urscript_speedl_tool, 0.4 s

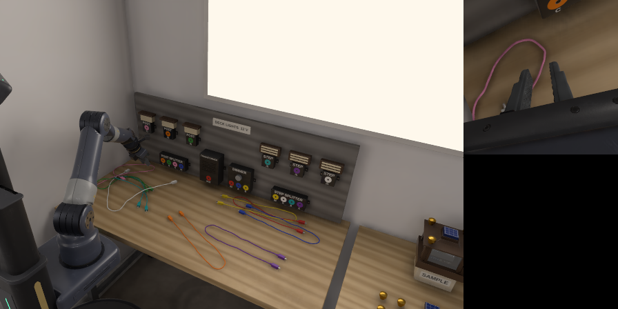R -421 969 1603, 27 88 39, 82 1 -58, 26. Base. Camera 1037, 2 49 87, 100 -4 0

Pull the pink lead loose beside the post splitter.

speedl(in_tool([0.016, -0.003, 0.029, -0.01, -0.01, 0.00]), a=5)
rq_move(201)
set_base([0.000, 0.000, 0.000])
